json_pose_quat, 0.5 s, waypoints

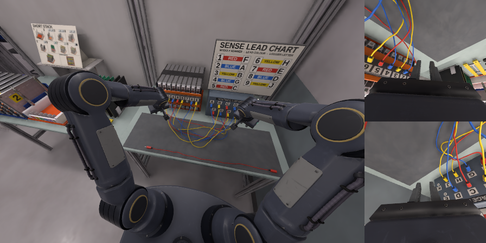R 557 -250 169, 38 -30 -87, 61 79 0, 22. L 556 275 164, 39 29 -87, -61 79 -1, 22. Base. Camera 49 16 717, 63 13 -77, 20 -98 0
{"right": {"position": [0.557, -0.250, 0.169], "rotation": [0.238, 0.314, 0.916, -0.080], "gripper": 0.022}, "left": {"position": [0.556, 0.275, 0.164], "rotation": [0.241, -0.313, 0.915, 0.078], "gripper": 0.022}, "base": [0.000, 0.000, 0.000]}

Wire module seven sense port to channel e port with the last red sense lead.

{"right": {"position": [0.463, -0.347, 0.151], "rotation": [0.212, 0.515, 0.820, -0.131]}, "left": {"position": [0.463, 0.286, 0.150], "rotation": [0.213, -0.514, 0.820, 0.130]}}
